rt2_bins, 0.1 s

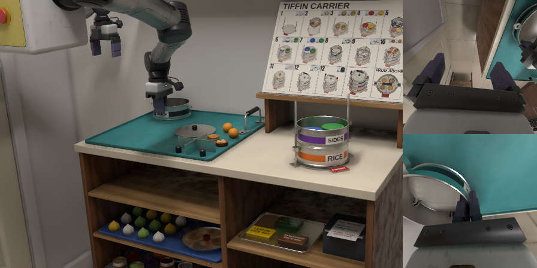R 560 53 47, 0 0 -100, -100 -9 0, 5. L 559 300 238, 0 0 -100, 0 -100 0, 94. Base. Camera -860 -1215 532, 76 58 -29, 60 -80 -5

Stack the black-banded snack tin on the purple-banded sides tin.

0 127 126 139 128 128 128 254 128 128 128 128 128 128 0 128 128 128
